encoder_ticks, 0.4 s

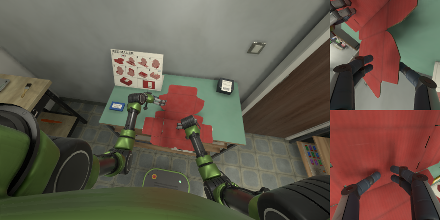R joints -24 -1 87 -22 -80 -61, 478 -45 26, 24 40 -89, -10 92 38, 21, tips 0 -18 144, 12 20 147, -12 20 147. L joints 4 5 87 17 -51 -117, 612 123 138, 33 -76 -56, 65 61 -45, 52, tips 0 35 146, 12 -34 147, -12 -34 147. Torso joints 796. Base. Camera 94 12 935, 49 8 -87, 17 -99 0
1773,2038,3035,1802,1138,1357,21,0,-18,144,12,20,147,-12,20,147,2091,2106,3042,2243,1462,719,52,0,35,146,12,-34,147,-12,-34,147,796,0,0,2048

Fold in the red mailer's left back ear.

1787,2065,2993,1825,1118,1324,46,0,-43,149,12,20,147,-12,20,147,2178,2141,2970,2319,1463,658,52,0,35,146,12,-34,147,-12,-34,147,795,0,0,2048
